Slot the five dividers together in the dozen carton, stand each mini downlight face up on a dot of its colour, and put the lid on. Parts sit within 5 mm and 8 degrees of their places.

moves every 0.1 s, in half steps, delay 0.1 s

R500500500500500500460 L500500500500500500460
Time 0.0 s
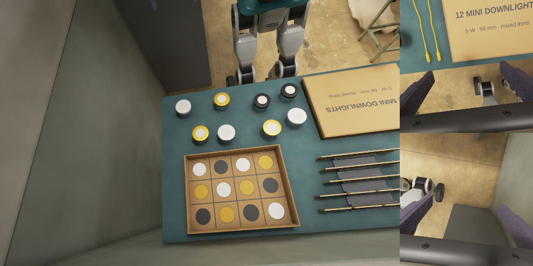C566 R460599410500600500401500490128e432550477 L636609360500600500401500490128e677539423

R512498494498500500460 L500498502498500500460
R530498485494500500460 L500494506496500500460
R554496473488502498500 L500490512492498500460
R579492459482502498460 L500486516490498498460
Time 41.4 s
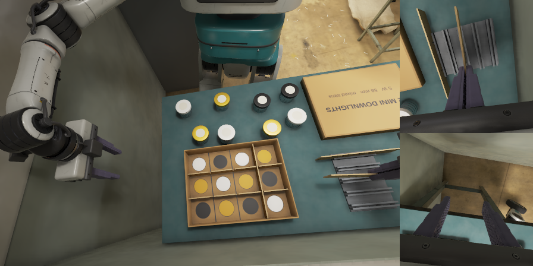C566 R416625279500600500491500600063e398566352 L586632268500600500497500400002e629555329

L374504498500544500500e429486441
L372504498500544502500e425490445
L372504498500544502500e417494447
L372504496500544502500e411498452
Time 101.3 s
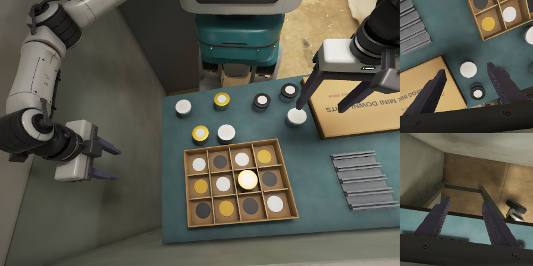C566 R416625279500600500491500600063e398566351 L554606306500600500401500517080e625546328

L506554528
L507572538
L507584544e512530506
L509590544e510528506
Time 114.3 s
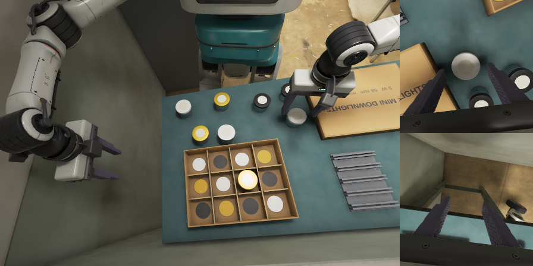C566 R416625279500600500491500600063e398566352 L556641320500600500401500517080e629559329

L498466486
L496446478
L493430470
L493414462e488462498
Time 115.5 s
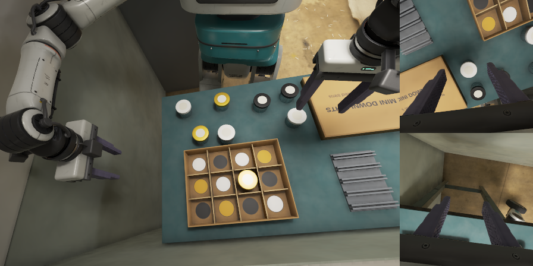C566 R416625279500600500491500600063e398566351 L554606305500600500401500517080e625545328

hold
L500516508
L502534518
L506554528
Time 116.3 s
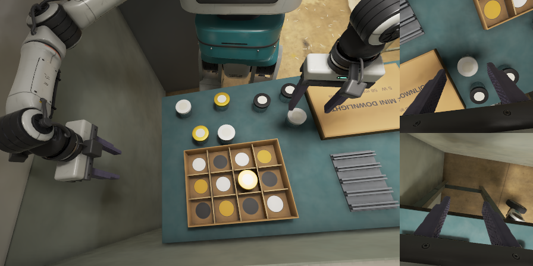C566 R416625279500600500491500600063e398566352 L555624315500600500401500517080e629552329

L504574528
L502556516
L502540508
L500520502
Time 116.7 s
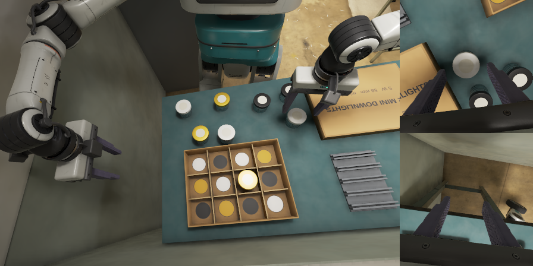C566 R416625279500600500491500600063e398566352 L556639320500600500401500517080e629557329

hold
hold
L500484494
L498468486
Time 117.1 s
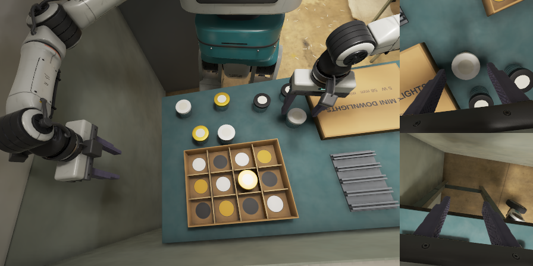C566 R416625279500600500491500600063e398566352 L556640320500600500401500517080e629559329

L496448476
L493430470
L493412462
L493404460e488460498
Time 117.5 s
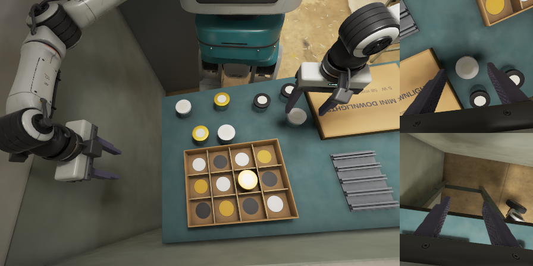C566 R416625279500600500491500600063e398566352 L555627315500600500401500517080e629555329

L493412462e484460496
L495426468e484466496
L496446476e486478494
L498464484
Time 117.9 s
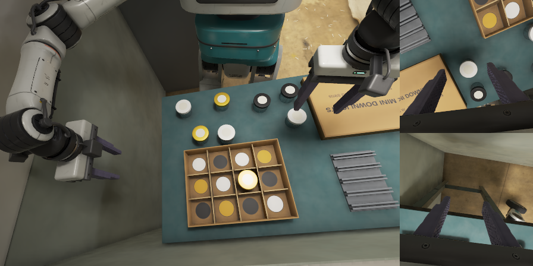C566 R416625279500600500491500600063e398566352 L554609307500600500401500517080e626547329

L500482492
hold
hold
hold
L500516508
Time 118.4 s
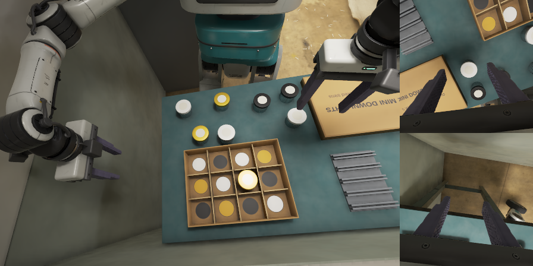C566 R416625279500600500491500600063e398566351 L554606306500600500401500517080e625545328

L502534518
L504554528
L507570538
L509584544
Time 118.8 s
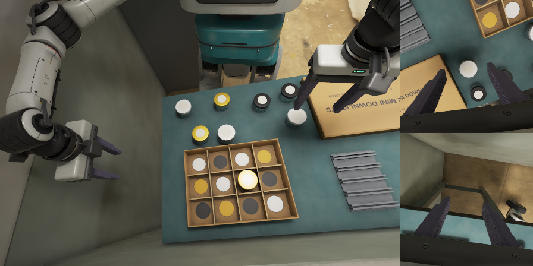C566 R416625279500600500491500600063e398566352 L554613309500600500401500517080e627548329

L507592544e510530504
L507586538e506526502
L504574528e502526498
L502556516
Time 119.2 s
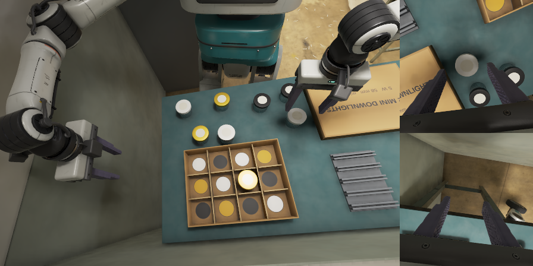C566 R416625279500600500491500600063e398566352 L556632318500600500401500517080e629555329

L502538506
L500520502
hold
L500500500
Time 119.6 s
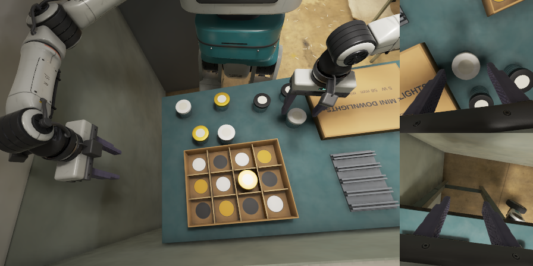C566 R416625279500600500491500600063e398566352 L556641320500600500401500517080e629559329

hold
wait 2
L500484494
L498468486
L496448478
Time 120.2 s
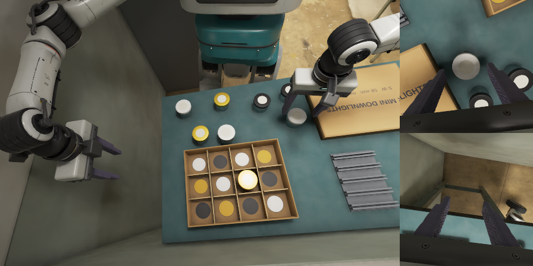C566 R416625279500600500491500600063e398566352 L556638320500600500401500517080e629558329

L493430470
L493414462
L493406460e486458498
L493410462
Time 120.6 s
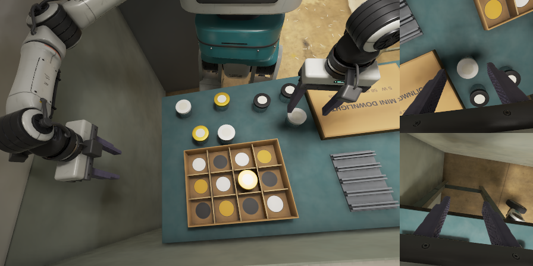C566 R416625279500600500491500600063e398566352 L555622312500600500401500517080e629553329

L493424468
L496446476
L498464484
L500482492
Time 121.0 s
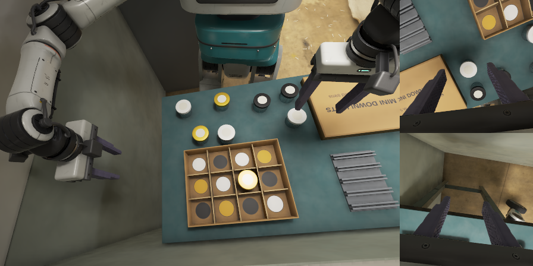C566 R416625279500600500491500600063e398566351 L554607306500600500401500517080e626546328

hold
hold
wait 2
L500516508
L502532518
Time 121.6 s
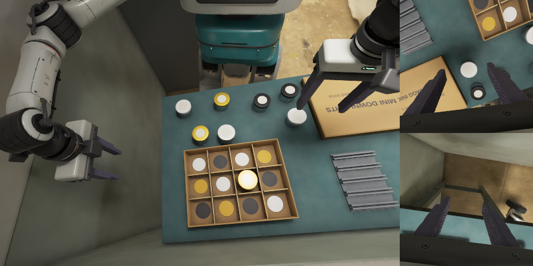C566 R416625279500600500491500600063e398566351 L554606306500600500401500517080e625546328

L506552528
L507570536e514522508
L507586542e516526508
L507592544
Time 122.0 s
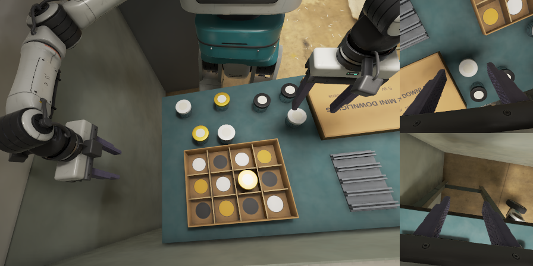C566 R416625279500600500491500600063e398566352 L555617311500600500401500517080e628550329

L507586538
L504574528
L502556516
L500538506
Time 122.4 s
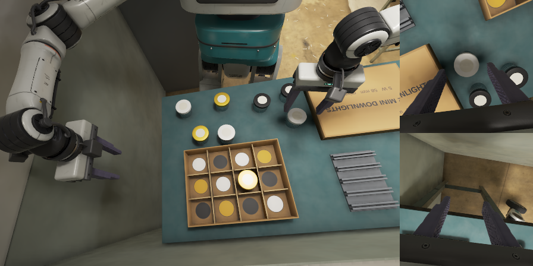C566 R416625279500600500491500600063e398566352 L556636319500600500401500517080e630557329

L500520502
hold
hold
hold
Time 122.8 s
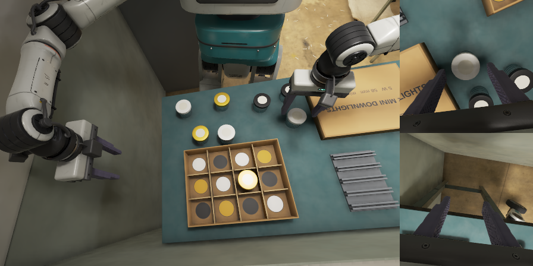C566 R416625279500600500491500600063e398566352 L556641320500600500401500517080e629559329

hold
L500484494
L498468486
L496448476e494476500
L495430470e494464502
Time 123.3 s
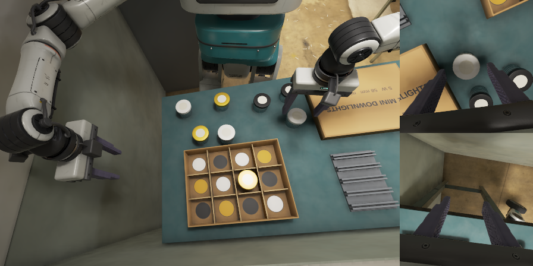C566 R416625279500600500491500600063e398566352 L556637319500600500401500517080e629558329

L493412464
L493406460
L493412462
L493426468
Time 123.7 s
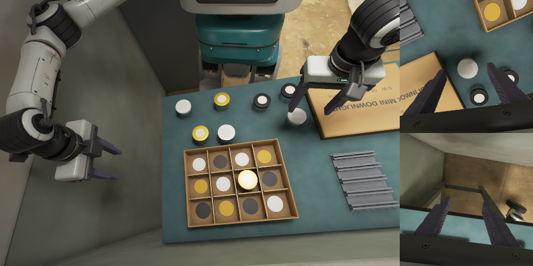C566 R416625279500600500491500600063e398566351 L555619311500600500401500517080e628550329

L496446476
L498464484
L498482492
hold
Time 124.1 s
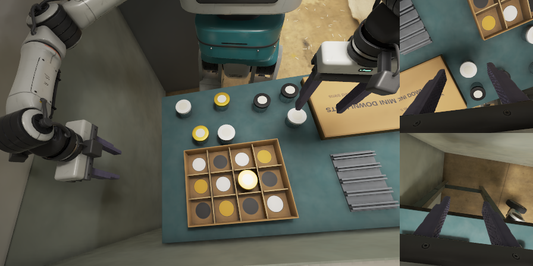C566 R416625279500600500491500600063e398566351 L554606306500600500401500517080e625546328

L500500500
hold
L502502502
L502516508
L502532516e506506504
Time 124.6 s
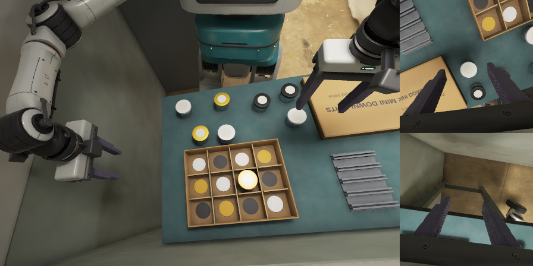C566 R416625279500600500491500600063e398566351 L554606306500600500401500517080e625546328

L504552528e512514508
L507570538e518524510
L509586544
L509592544
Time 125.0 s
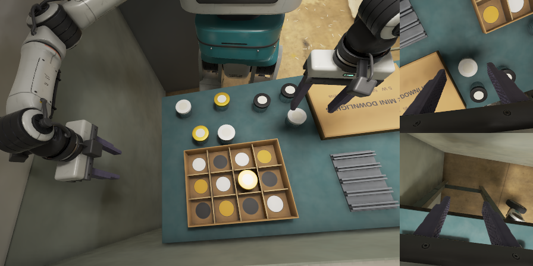C566 R416625279500600500491500600063e398566352 L555619313500600500401500517080e628549329

L507586536
L504574528
L502556516
L500538508
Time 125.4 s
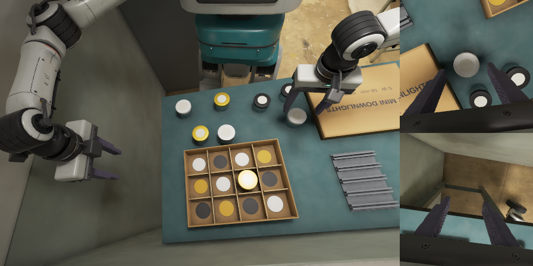C566 R416625279500600500491500600063e398566352 L556637320500600500401500517080e630557329

L500520502
hold
hold
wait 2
L498484494e498486500
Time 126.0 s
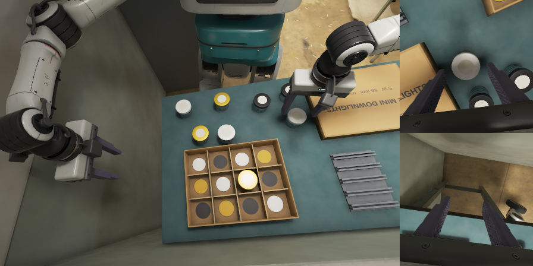C566 R416625279500600500491500600063e398566352 L556641320500600500401500517080e630559329

L498466486
L496448478
L495430470
L493414462
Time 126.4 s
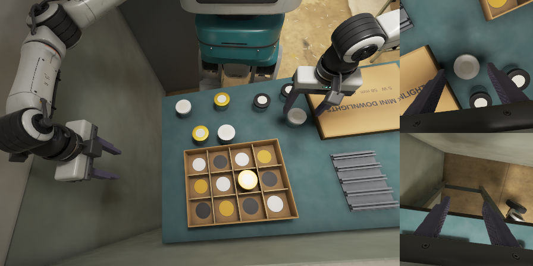C566 R416625279500600500491500600063e398566352 L556634318500600500401500517080e629556329

L493406460
L493412464e484462496
L493426468e484464496
L496446476
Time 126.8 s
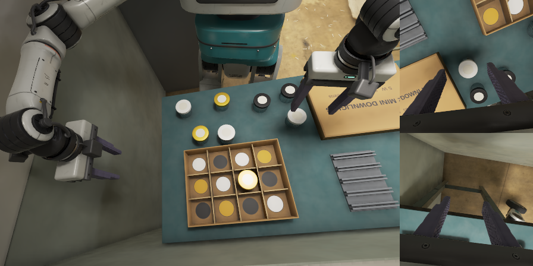C566 R416625279500600500491500600063e398566351 L554615309500600500401500517080e627549329

L498464484
L500482492
hold
L500500500
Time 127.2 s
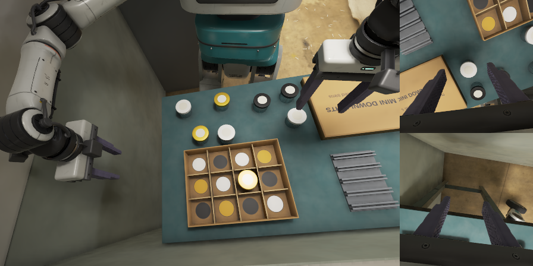C566 R416625279500600500491500600063e398566351 L554606306500600500401500517080e625545328

hold
L500502502
L502516508
L504532516
L504552528
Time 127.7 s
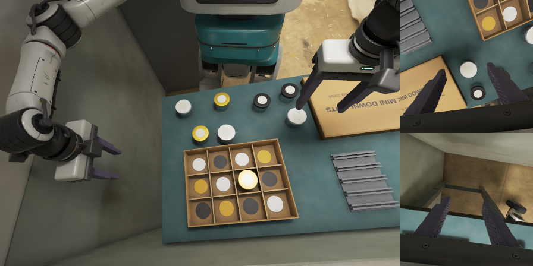C566 R416625279500600500491500600063e398566351 L554607306500600500401500517080e625546328

L505570538
L509586542
L509592544e512530506
L507586538e508526502
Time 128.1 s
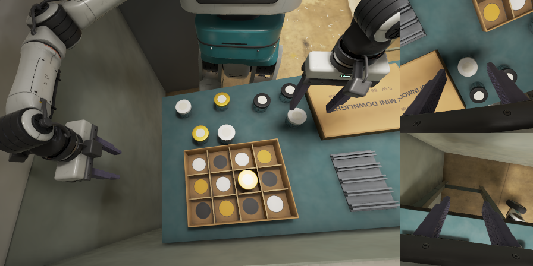C566 R416625279500600500491500600063e398566352 L555622314500600500401500517080e628552329

L504574528e504528498
L502556516e500520496
L502538506
L500520502
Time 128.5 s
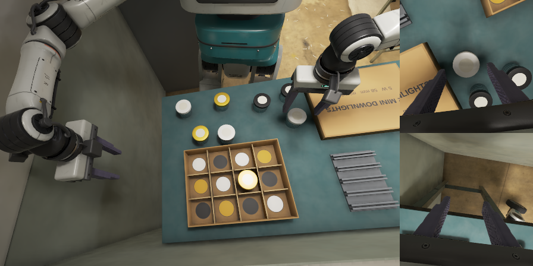C566 R416625279500600500491500600063e398566352 L556638320500600500401500517080e629557329

L500506500
hold
hold
hold
L498484494
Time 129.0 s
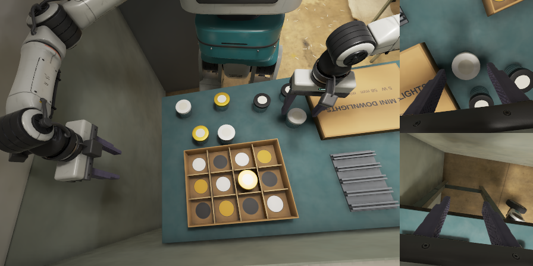C566 R416625279500600500491500600063e398566352 L556641320500600500401500517080e629558329

L498466486
L496448476
L495430470
L495414464
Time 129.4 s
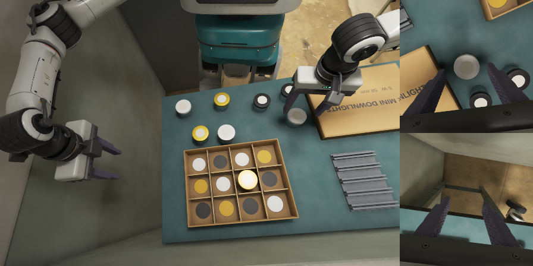C566 R416625279500600500491500600063e398566351 L556634317500600500401500517080e629556329

L493406460e484460496
L491412462502500500500
L493426468
L498446476
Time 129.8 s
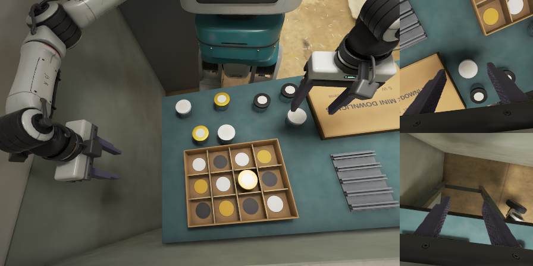C566 R416625279500600500491500600063e398566351 L554614309500600500401500517080e627548329

L498464484
L498482492
hold
hold
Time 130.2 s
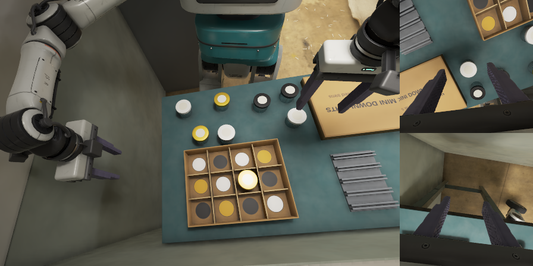C566 R416625279500600500491500600063e398566351 L554606306500600501401500517080e625545328

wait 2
L502516508
L504532518
L504552528
L505570536e514520508
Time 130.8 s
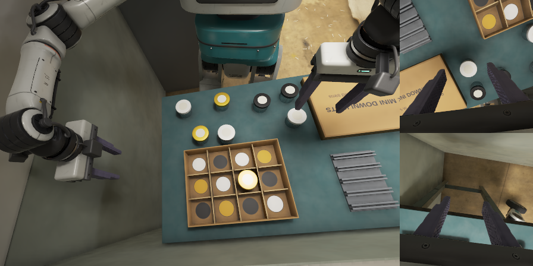C566 R416625279500600500491500600063e398566352 L554609307500600501401500517080e626547328

L509586544
L509592544
L507586538
L504574528
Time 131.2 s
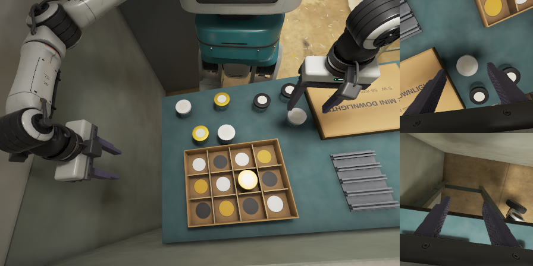C566 R416625279500600500491500600063e398566352 L556627316500600501401500517080e629553330

L502556516
L500538506
L500520502
Le500494500
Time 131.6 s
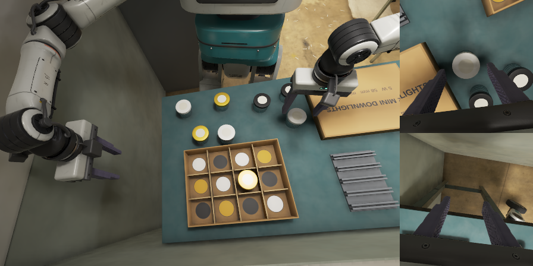C566 R416625279500600500491500600063e398566352 L556640320500600501401500517080e630559329

hold
hold
L498484492
L498466484
